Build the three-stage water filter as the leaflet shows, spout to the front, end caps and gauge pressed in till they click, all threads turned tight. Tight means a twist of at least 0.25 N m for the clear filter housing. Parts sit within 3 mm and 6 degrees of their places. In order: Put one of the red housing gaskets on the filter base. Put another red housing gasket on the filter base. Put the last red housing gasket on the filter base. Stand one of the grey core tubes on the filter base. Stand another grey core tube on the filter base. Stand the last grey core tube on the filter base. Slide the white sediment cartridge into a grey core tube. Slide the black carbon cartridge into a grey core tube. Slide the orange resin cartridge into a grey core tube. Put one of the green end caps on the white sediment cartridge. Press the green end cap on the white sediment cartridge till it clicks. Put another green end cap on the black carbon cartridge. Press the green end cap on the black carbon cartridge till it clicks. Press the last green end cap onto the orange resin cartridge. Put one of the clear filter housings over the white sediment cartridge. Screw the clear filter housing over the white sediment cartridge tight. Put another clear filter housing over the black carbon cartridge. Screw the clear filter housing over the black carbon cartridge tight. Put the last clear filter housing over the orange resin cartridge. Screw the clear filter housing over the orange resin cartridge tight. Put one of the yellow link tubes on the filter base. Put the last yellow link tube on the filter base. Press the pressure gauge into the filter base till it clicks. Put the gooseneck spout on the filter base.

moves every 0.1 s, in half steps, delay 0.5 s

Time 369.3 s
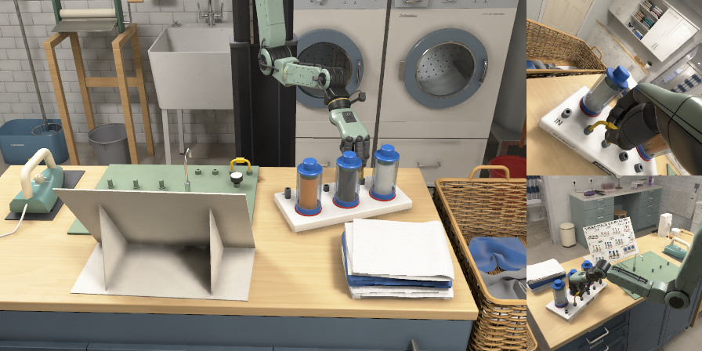C531 R561694584499599483532485407008t520541649i530569650m508568650r486552567e507650695

hold
hold
Rt500508498i500496499m500497499
Rt500499500i500499500m500499500
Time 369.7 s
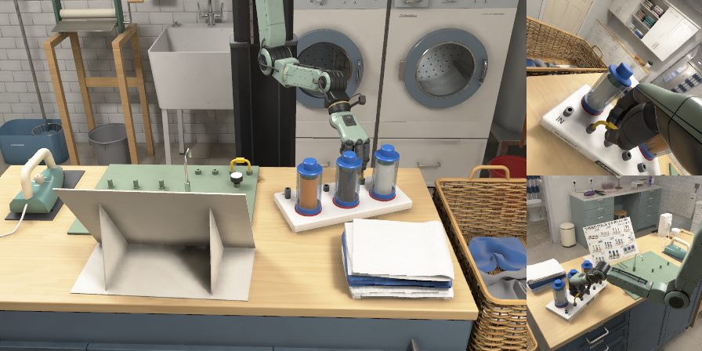C531 R561696584499599483532485407008t520541649i530569650m508568649r486552567e507650695

Ri499500500m499500500
Rt500499500i499501500m500501500
R500500500
Rt500499500i500501500m500502500
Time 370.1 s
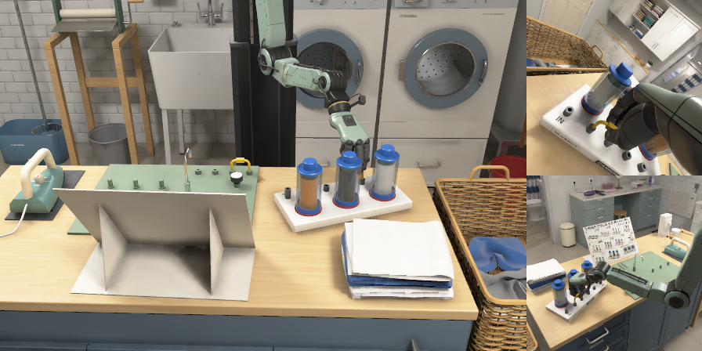C531 R561696584499599483532485407008t520541649i530569650m508568650r486552567e507650695

Rt500495500i500505500m500505500r500500501
Rt499492500i500508500m500509500r500498505
Rt499494500i501508500r500499506
Rt500498500r501499506
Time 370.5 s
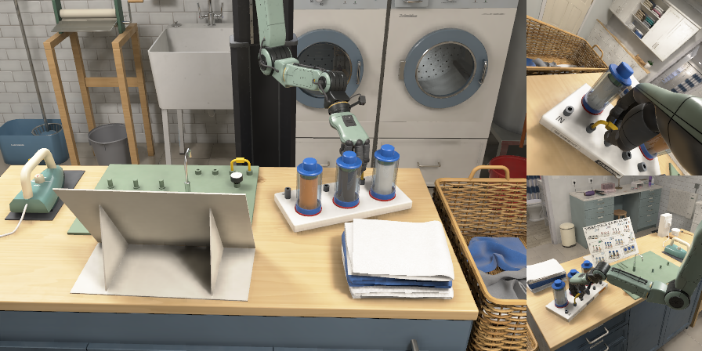C531 R561697584498599483532485407012t520539649i530570650m508570650r486552567e507650695

Rr501499506
R500498500i500499500r500499505
R498482499t500497500i500503500m500504500r500499504
R497462501
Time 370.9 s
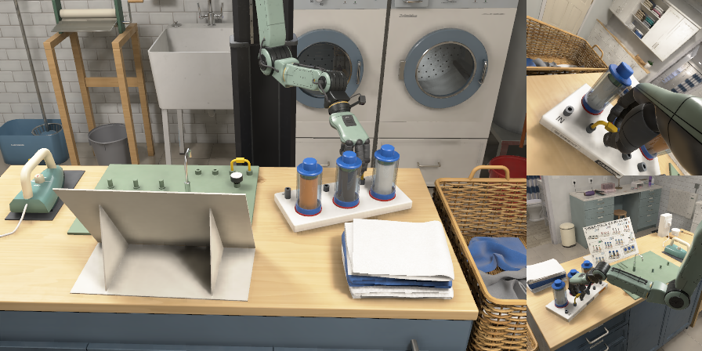C531 R561696584498599483532485407024t520533649i530577650m508577650r486550570e507650695

R480454514500502500500
R459458532502506501500
R435470545503510499500
R419478550503512499500r500500501
